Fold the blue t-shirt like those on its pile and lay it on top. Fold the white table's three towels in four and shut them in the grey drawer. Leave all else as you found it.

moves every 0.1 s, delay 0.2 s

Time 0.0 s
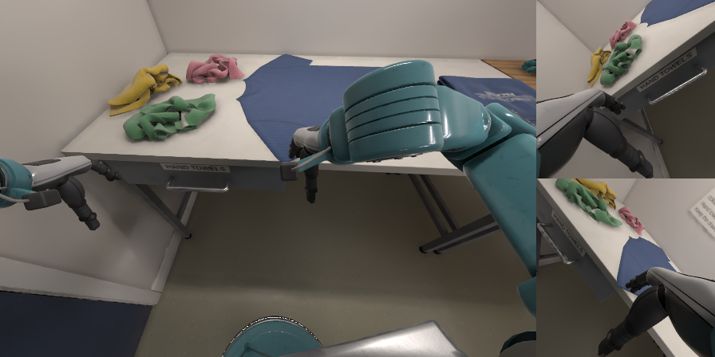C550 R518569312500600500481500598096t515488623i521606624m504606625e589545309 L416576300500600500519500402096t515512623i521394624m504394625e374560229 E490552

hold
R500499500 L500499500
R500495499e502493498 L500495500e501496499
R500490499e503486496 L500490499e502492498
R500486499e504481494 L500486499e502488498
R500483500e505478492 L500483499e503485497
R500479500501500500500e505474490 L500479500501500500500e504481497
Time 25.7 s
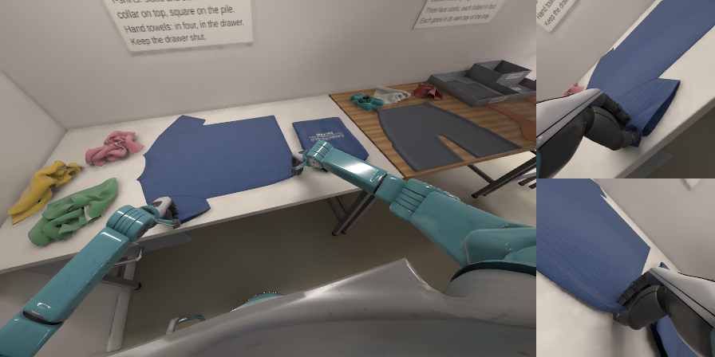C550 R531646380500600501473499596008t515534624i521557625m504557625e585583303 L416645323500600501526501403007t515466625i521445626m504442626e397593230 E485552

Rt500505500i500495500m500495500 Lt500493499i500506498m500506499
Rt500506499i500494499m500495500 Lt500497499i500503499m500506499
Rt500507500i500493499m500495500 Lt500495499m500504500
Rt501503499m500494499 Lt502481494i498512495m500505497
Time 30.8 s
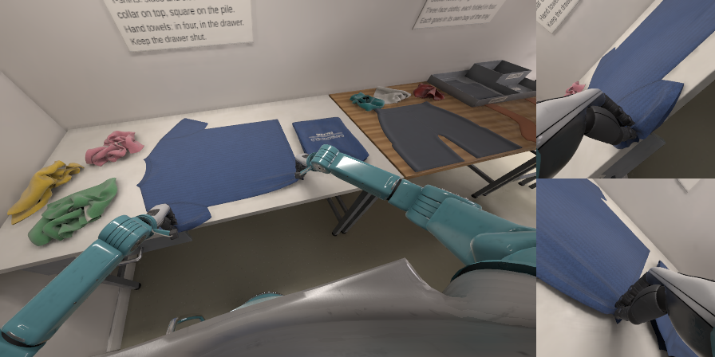C550 R534643370500600501474499596000t514537625i522549625m504549625e594583298 L418643313500600500526501403000t515460625i522448626m503451624e394591223 E485552

R507499474 L507499474
R507499473 L506499474
R507500473 L507500473
R507500473 L507500472
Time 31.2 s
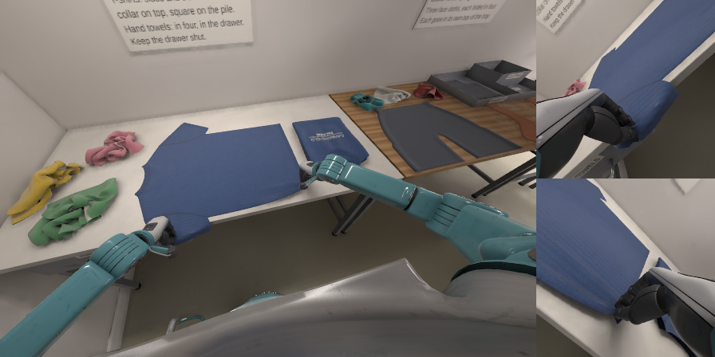C550 R537642360501600501473500596000t514537625i522549625m504549625e601582292 L422642302500600500526501403000t515460625i522448626m503451624e392590214 E485552

R507500473 L508500472
R507500472 L507500472
R507500471 L507500472
R508500472 L507500472e496489483
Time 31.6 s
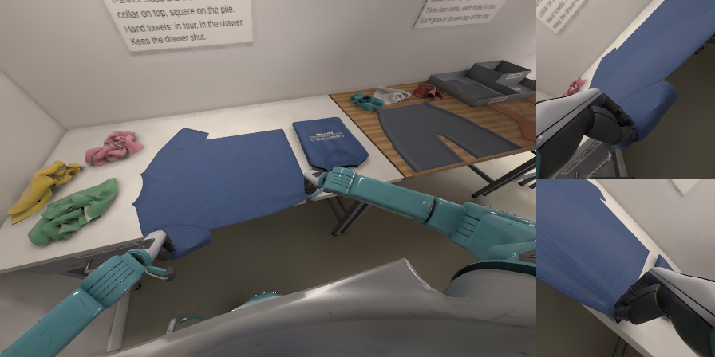C550 R540642348500600501474500596000t514537625i522549625m504549625e608580286 L425642291500600501526501403000t515460625i522448626m503451624e391587205 E485552

R507500477 L507500476
R504501483 L505500483
R502501491 L502501491
L500501497
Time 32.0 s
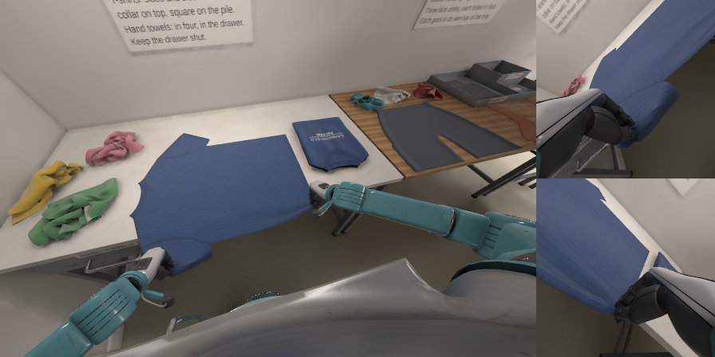C550 R543642337500600501474499596000t514537625i522549625m504549625e614578280 L428642279500600501526501403000t515460625i522448626m503451624e390583198 E485552

hold
R500500500
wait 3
Rm501487492
hold
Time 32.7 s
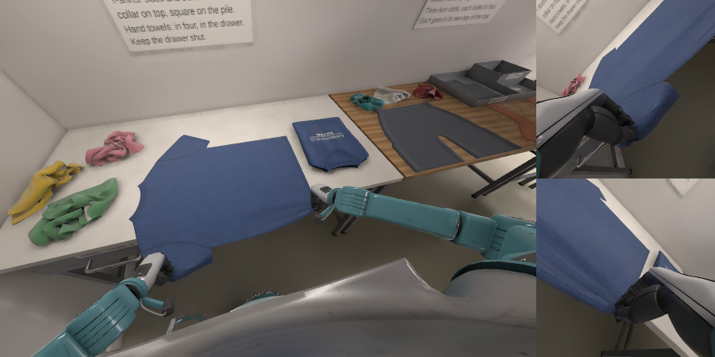C550 R544642334501600500474500596000t514537625i522549625m504549625e615577279 L428642277500600500526500403000t515460625i522448626m503451624e389582196 E485552

hold
Ri496475486
hold
Rt506541478
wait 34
R500498500499500500500 L500493501
R500495501 L500485502499500499500
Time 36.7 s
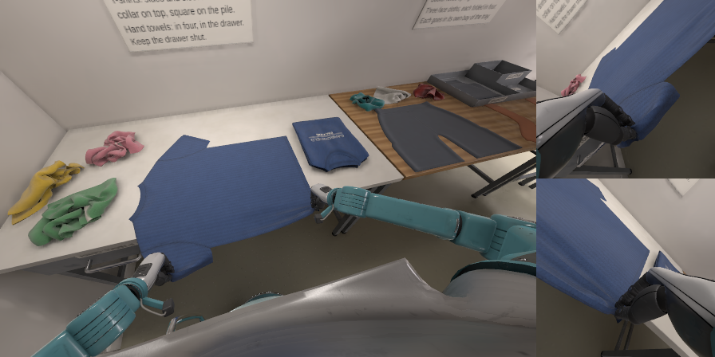C550 R544642334501600500474500596000t514538625i522549625m503549625e615577279 L428642277500600500526500403000t515460625i522448626m503451624e389582196 E485552

R500492503498500500500 L499477505
R499491504497500499500 L497472509498500500500
R499490505497500499500 L496472512
R498491505497500499500e499495510 L496473515498500500500
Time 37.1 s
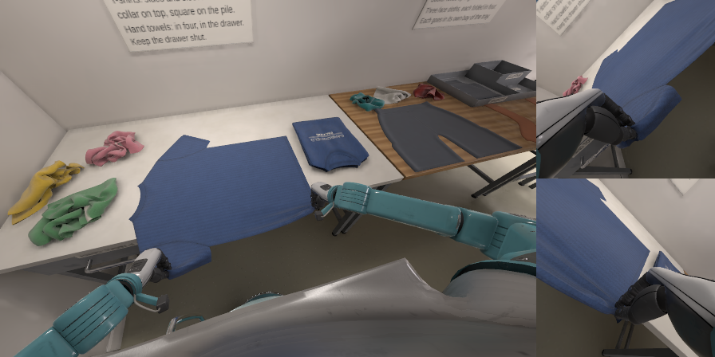C550 R544640335500600498473502596000t514538625i522549625m503549625e615577280 L428637278501600499526499403000t515460625i522448626m503451624e388581197 E485552

R499492507497500499500 L496475518
R499493509497500499500 L495476522499500499500
R498493510497500499500 L494479525499500499500
R497494510497500499500 L494482526498500500500
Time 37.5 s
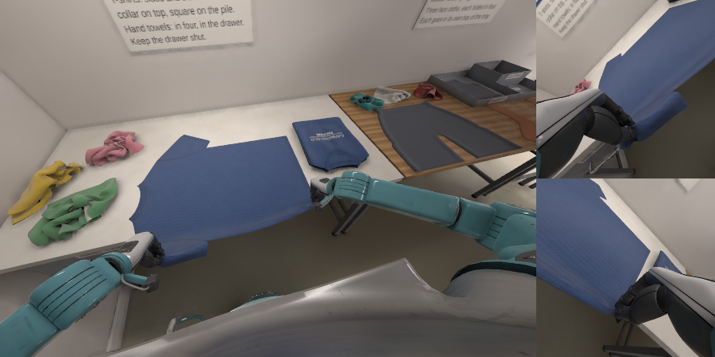C550 R543636337502600494473507596000t514538625i522549625m503549625e614575284 L426624285501600497526497404000t515460625i522448626m503451624e386581205 E485552

R497495511 L493484527498500500500
R497495511498500500500 L493485528
R498496511497500499500 L492488529
R498497512497500499500 L492491530499500500500
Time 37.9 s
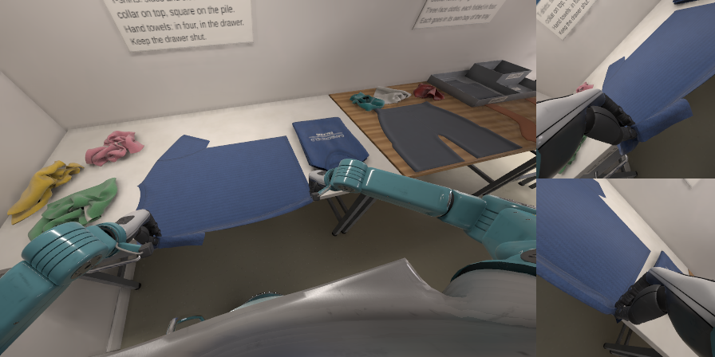C550 R542634341503599490473511596000t514538625i522549625m503549625e612575287 L423616296501600494526494404000t515460625i522448626m503451624e386583216 E485552

R497498512 L493494530
R497499512498500500500 L493495531499500499500
R497499511498500499500 L492496531
R497499512498500499500 L492497531499500500500
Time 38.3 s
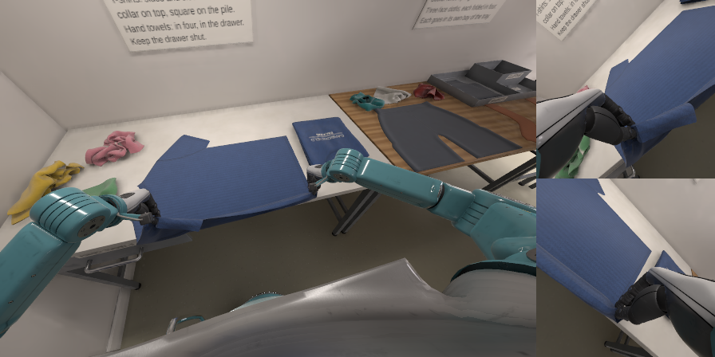C550 R541632346504599486474514595000t514538625i522549625m503549625e608576291 L420613309502600493526493404000t515460625i522448626m503451624e388585228 E485552

R497500512498500499500 L492500531
R497501512498500500500 L493502531499500500500
R497502511497500500500 L492505531
R497502512 L492506531499500500500
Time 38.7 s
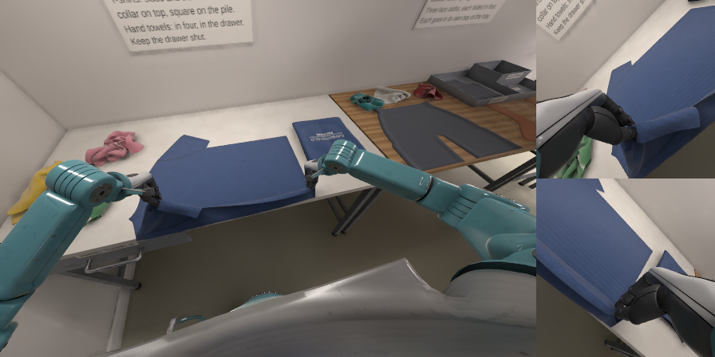C550 R540632351506598483474518595000t514538625i522549625m503549625e604577294 L417612322502600491526491404000t515460625i522448626m503451624e391584239 E485552

R498503512498501499500 L493508530
R497504511498500499500 L493509529500500500500
R497504511498500499500 L493511528500500500500
R497505510498500499500 L493513528499500500500
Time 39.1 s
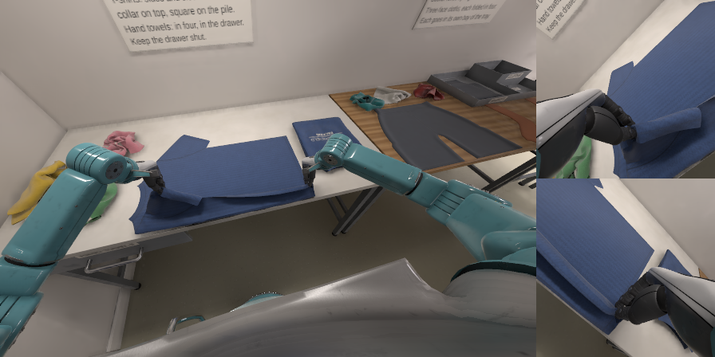C550 R538633356506598479474522594000t514538625i522549625m503549625e600577297 L413615335503599489526489404000t515460625i522448626m503451624e395583249 E485552

R498506510497500499500 L493516527
R498507510497500499500 L493518526499499500500
R499507510498500499500 L494521524
R498508508498500500500 L494523522500500500500
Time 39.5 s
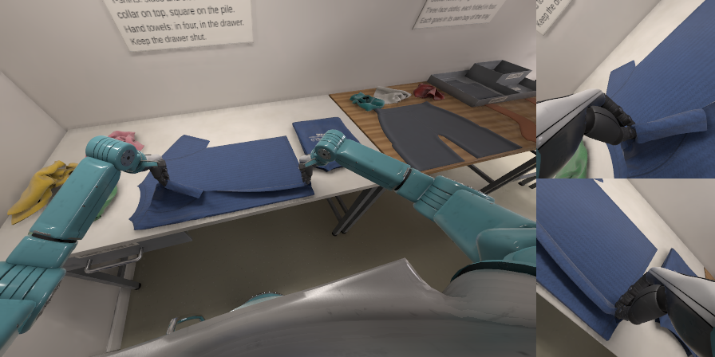C550 R537636360507597475474526593000t514538625i522549625m503549625e595578301 L410621347503599487526487404000t515460625i522448626m503451624e400582258 E485552

R498508508497500500500 L495525519499500500500
R498509507497500499500 L496526516
R499510505498500499500 L497528513499500500500
R499510504498500499500 L498529509
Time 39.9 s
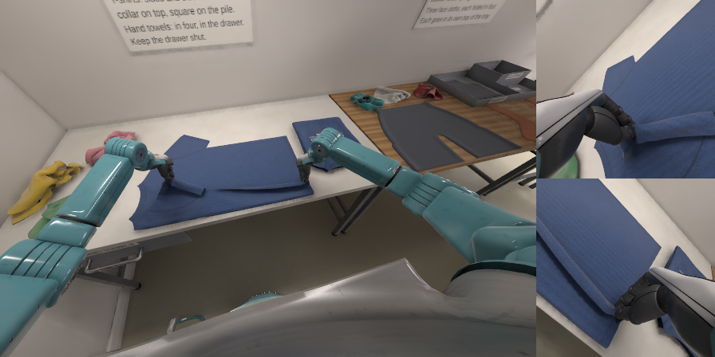C550 R536639364508595471474530592000t514538625i522549625m503549625e591579303 L408631356504599485526484405000t515460625i522448626m503451624e406579266 E485552

R500508503498500499500 L499525506500500500500
R500506501498500500500 L499518503500500500500
R500504500 L499510501
Rm502487493
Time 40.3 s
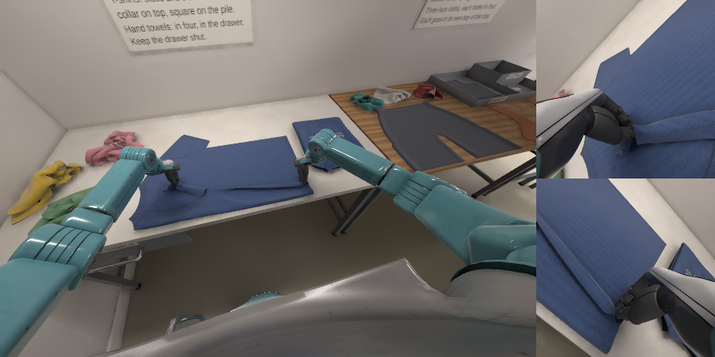C550 R536643365509594468475533591000t514538625i522549625m503549625e587580305 L407642359504599484526483405000t515460625i522448626m503451624e413578272 E485552

hold
hold
hold
hold
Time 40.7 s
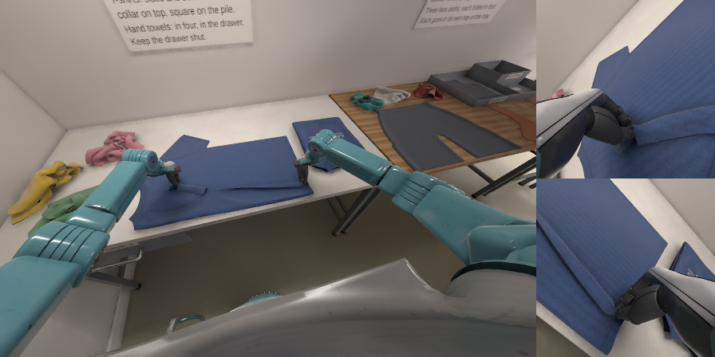C550 R536643365509594467475534591000t514538625i522549625m504549626e586580305 L407643359504599484526483405000t515460625i522448626m503451624e414577273 E485552

L499501500
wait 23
Rt505533484i497482491m500493495 Lt504469485i497521490m501505497
Rt503508495i499504499m500511499 Lt502494496i499496500m501489500
Rt501481500i500525501m500527501 Lt501519500i499481501m500473502
Rt501474500i500529500m501529501 Lt501527500i499476500m501477501
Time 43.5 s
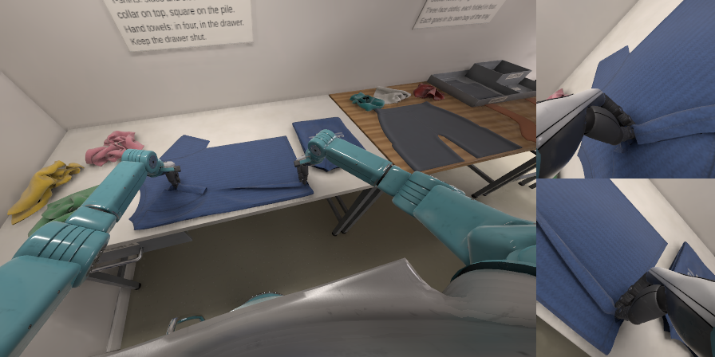C550 R536643365509594467475534591000t514538625i522549625m504549626e586580305 L407644359504599484526483405000t515460625i522448626m503451624e414577273 E485552

Rt501470500i499528499m501522500 Lt500530500i499478498m501482500
Rt500486500i499513499m500509499 Lt500515500i500486498m501490499
Rt500496499i499507499m500505499 L500500500t500504500i500494499m500494500
Rt500502500i500504500 Lm500497500
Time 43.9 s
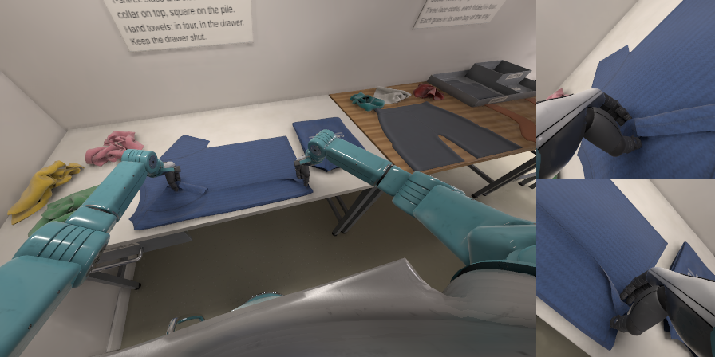C550 R536643365509594467475534591043t515517625i521575626m504576626e586580305 L407644359504599484526483405041t515482625i521426626m504426626e414577273 E485552

hold
Rm500502501
Ri501503501
R500500500
Ri501502501 L500499500
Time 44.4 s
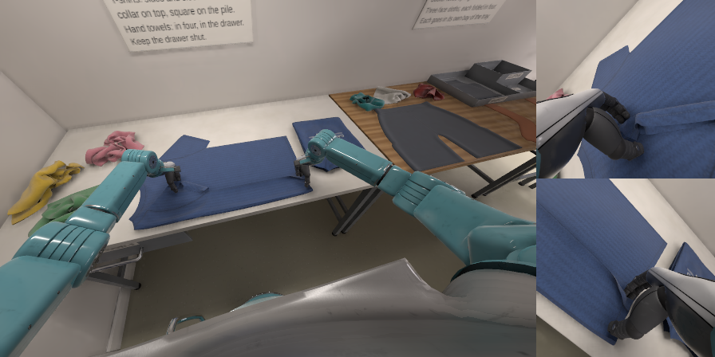C550 R536643365509594468475534591051t515514624i521580625m504580625e586580305 L407644359504599484526483405051t515486625i521420625m504421625e414577273 E485552

Rm499500500
R500500500
Ri500501500 L500499500
R500498500m500499500 L500498500
R501497500 L500496500
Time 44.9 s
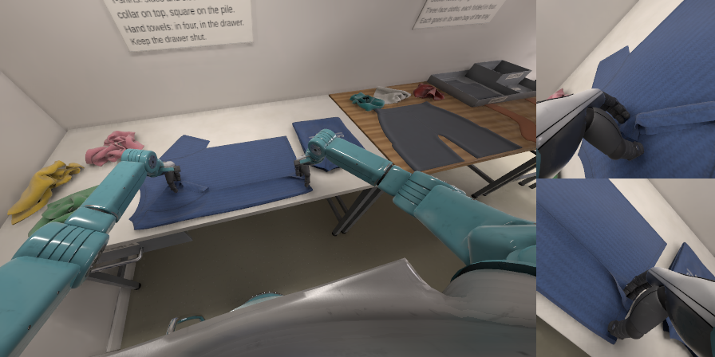C550 R536643365509594468475534591051t515514624i521580626m504581625e586580305 L407643359504599484526483405051t515486625i521420625m504421625e414577273 E485552

R501495500i499500500 L500495500
R500493500501500500500i500499500 L500493500
R500488500506500501500i500498500 L500489499502500500500
R500484500511500503500 L501484499506500501500
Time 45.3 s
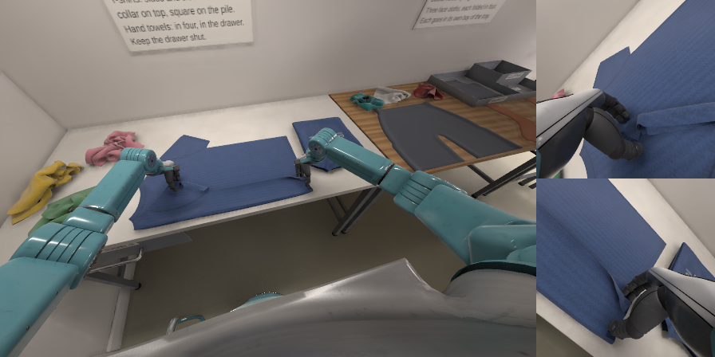C550 R536642365509594467475534591051t515514624i521581626m504580625e587579305 L407642359504599484526483405051t515486625i521420625m504421625e413577272 E485552

R500477500514500504500 L501478497507500502500e482507483
R499471501514500504500 L501473495507500502500e481504483
R499467502514500504500 L501467495507500502500
R499464502514500504500 L501463495507500501500
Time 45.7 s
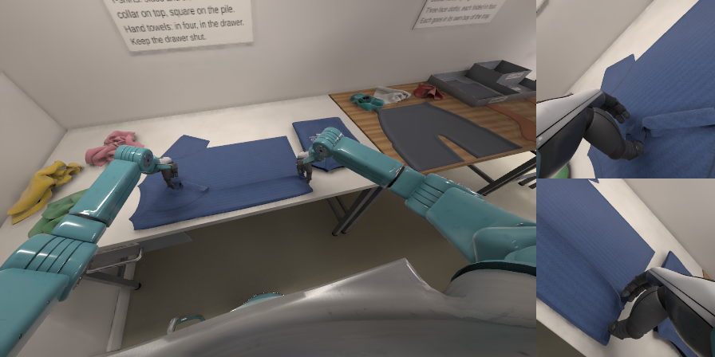C550 R536635366506598481474520594050t515514624i521579626m504580625e593578302 L407635359503599490527490404051t515486625i521420625m504421625e409580267 E485552

R499473501510500503500 L501472496505500501500
R499488501 L501489498
R500498501501500500500 L500499501
Re501497502
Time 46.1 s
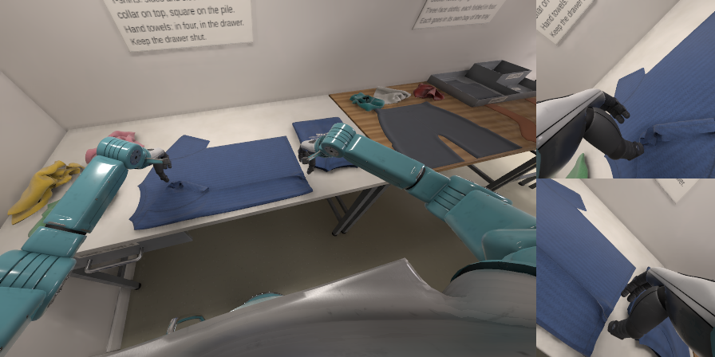C550 R536621367500600500473500596050t515514624i521579626m504580625e600576299 L407622357500600500527500404051t515486625i521420625m504421625e402580262 E485552

hold
hold
L502505493500503500500
L504512484500506500500
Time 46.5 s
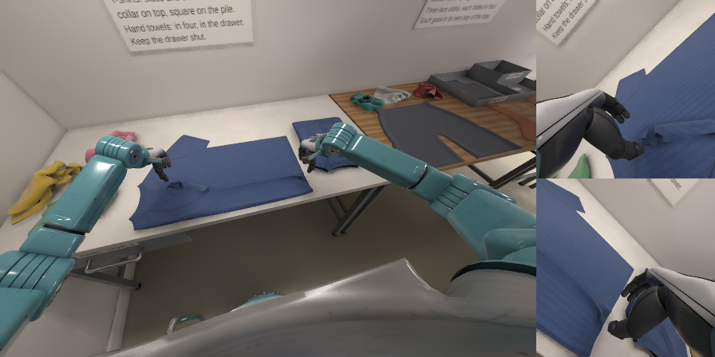C550 R536621367500600501473499596050t515514624i521579626m504580625e601575299 L407621357500600500527500404051t515486625i521420625m504421625e402580262 E485552

L506518476500510500500
L507521473500512500500
L507523474500513500500
L506523478500513499500
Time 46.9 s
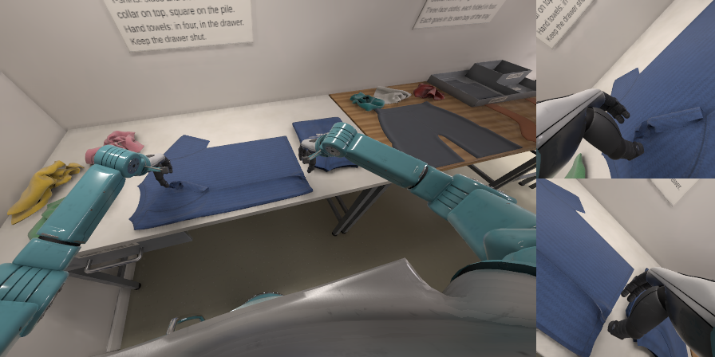C550 R536621367500600501473499596050t515514624i521579626m504580625e601575299 L408624353500600500521500402051t515486625i521420625m504421625e400583256 E485552

L504521485500512499500
L502520491500509500500
L501520495499505500500
L501520497
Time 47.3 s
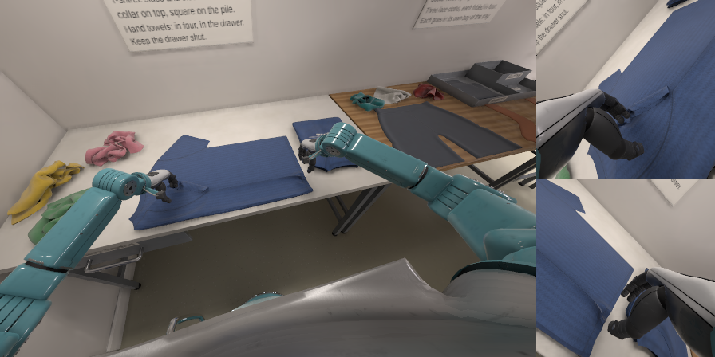C550 R536621367500600501473499596050t515514624i521579626m504580625e601575299 L411635342500600501500501400051t515486625i521420625m504421625e396586247 E485552

L501516498500501500500
L500511500
L500506505
L500503511
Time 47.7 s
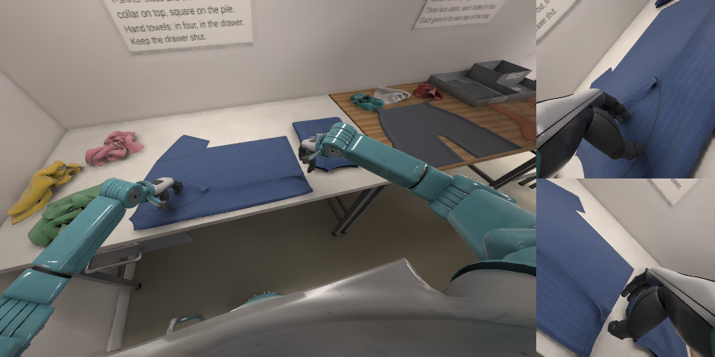C550 R536621367500600501473500596050t515514624i521579626m504580625e601575299 L412643340500600500495500400051t515486625i521420625m504421625e398588245 E485552

L501501517
L501501520
L501500520
L501500519
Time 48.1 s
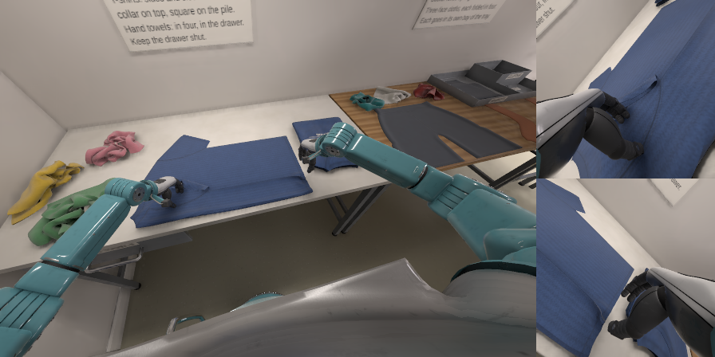C550 R536621367500600501473499596050t515514624i521579626m504580625e601575299 L412645345500600500495500400051t515486625i521420625m504421625e400588250 E485552

L500500519
L501500519t500500499i501500500
L501500520
L501500520
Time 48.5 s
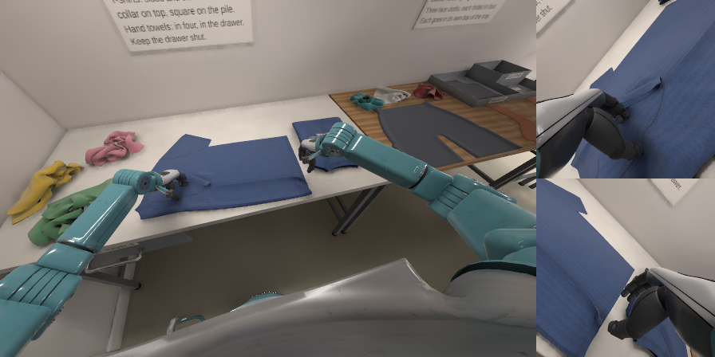C550 R536621367500600501473499596050t515514624i521579626m504580625e601575299 L412645353500600500495500400050t515486625i521421625m504421625e404585258 E485552

L501500519
L501500519
L501501517t500500501
L500500515i499500500m499499501
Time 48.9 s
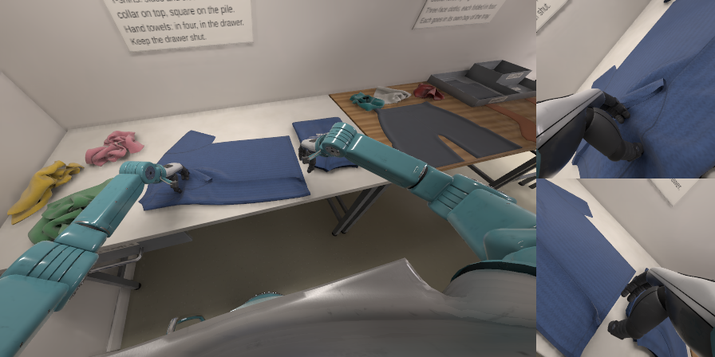C550 R536621367500600501473500596050t515514624i521579626m504580625e601575299 L412644361500600500495500400050t515486624i522421625m504421625e410581267 E485552

L500500511500498500500
L499499508500496500500t500499500
L499492506500491500500
L499484506500487500500
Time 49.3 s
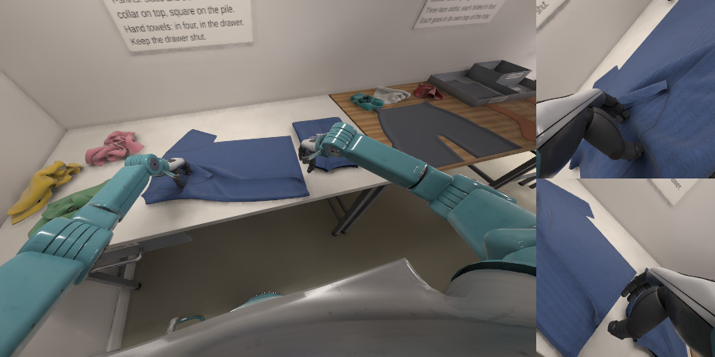C550 R536621367500600501473499596050t515514624i521579626m504580625e601575299 L412644367500600500496500400051t515486625i521421625m504421626e416576275 E485552

L499475505500485501500m501500500
L498469503500485501500m501500499
L499472501500487500500
L500480501500491500500
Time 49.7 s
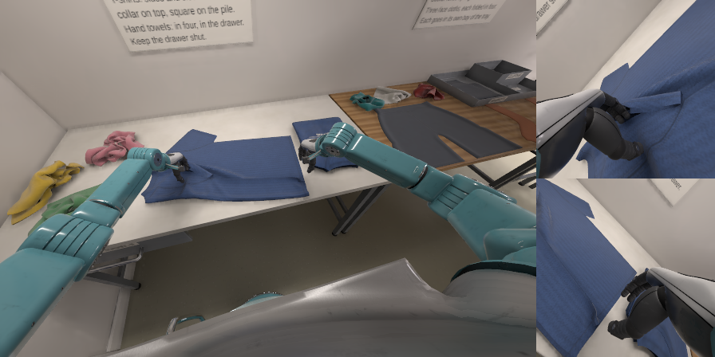C550 R536621367500600501473500596050t515514624i521579626m504580625e601575299 L412638370500600500513500401050t515486624i521421625m504420626e416575275 E485552

L500489501500495500500
hold
hold
hold
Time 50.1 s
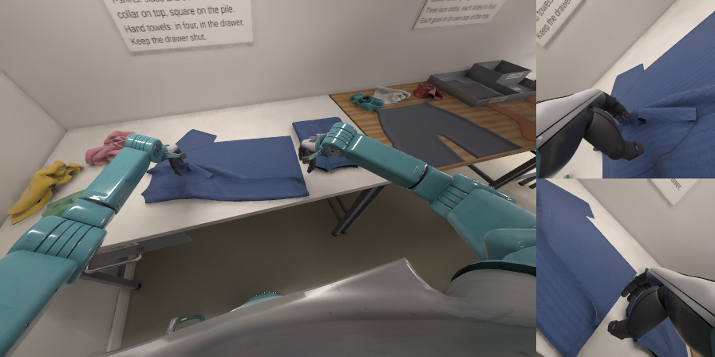C550 R536621367500600501473500596050t515514624i521579626m504580625e601575299 L412629370500600500526500404050t515486624i521421625m504420625e414575274 E485552

hold
hold
L501500500
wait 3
L499505494500502500500
L498511488500504500500e489507488
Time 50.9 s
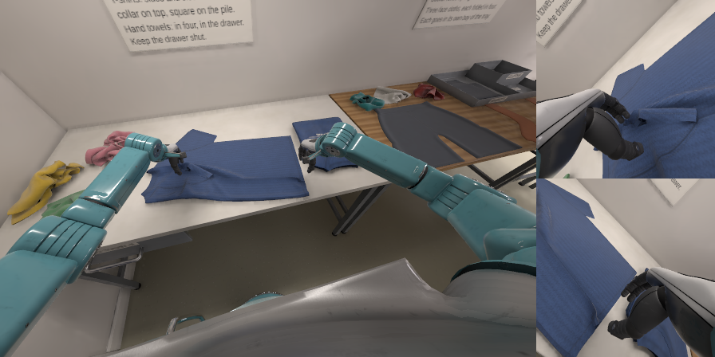C550 R536621367500600501473500596050t515514624i521579626m504580625e601575299 L412629370500600500527500404050t515486624i521421625m504420625e414575274 E485552

L497517482500506500500
L497520480500507500500
L498521483500507500500
L500518489500506499500
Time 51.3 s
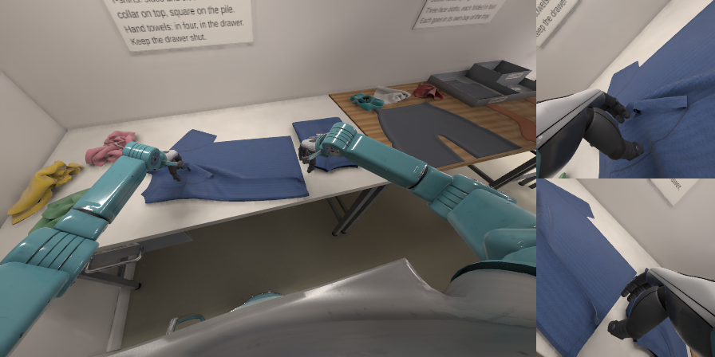C550 R536621367500600501473499596050t515514624i521579626m504580625e601575299 L411634365500600500520500402050t515486624i521421625m504420625e410578270 E485552

L501516495500504499500
L500515498
L500512499
L501508498
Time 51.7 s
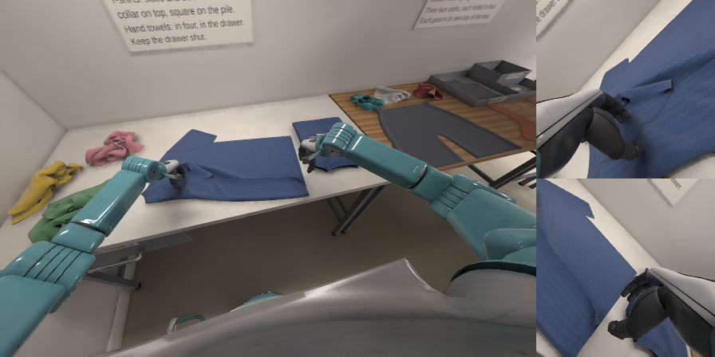C550 R536621367500600501473500596050t515514624i521579626m504580625e601575299 L411641361500600500513500401050t515486624i521421625m504420625e408582265 E485552

L500505494
L500502489
L499501484m500501500
L499501481
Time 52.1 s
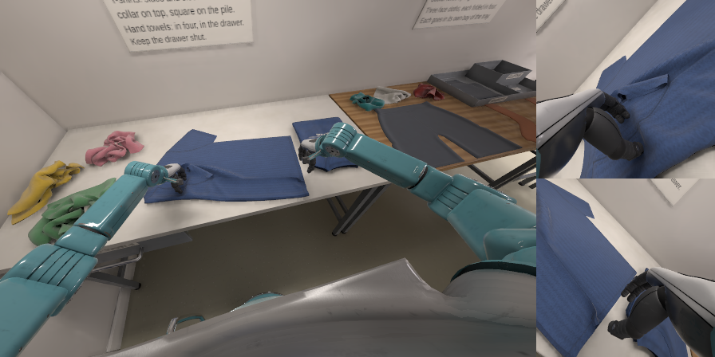C550 R536621367500600501473500596050t515514624i521579626m504580625e601575299 L411645359500600500513500401050t515485624i521421625m504420625e409583264 E485552

L499501480500499500500
L499501479500497500500i501500500
L499501478499497500500
L499501477499497500500t500501500
